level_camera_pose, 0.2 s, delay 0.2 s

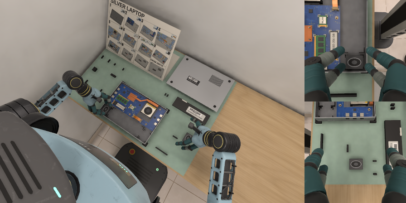R 122 800 128, -42 86 28, 56 0 83, 112, tips 19 -66 131, 19 65 131, -19 65 131, -19 -65 131. L -286 841 270, 34 90 -26, -56 -2 -83, 38, tips 19 27 131, 19 -27 131, -19 -27 131, -19 27 131. Base. Camera 916, -5 94 33, 100 5 0
R531700282458586528556500583112t500500500i500500500m500500500r500500500 L428710318534590474444498417038t500500500i500500500m500500500r500500500 B500500500

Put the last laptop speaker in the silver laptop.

R530706282462589525556500583087t500517500i500485500m500485500r500515500 Lt500499500m500501500
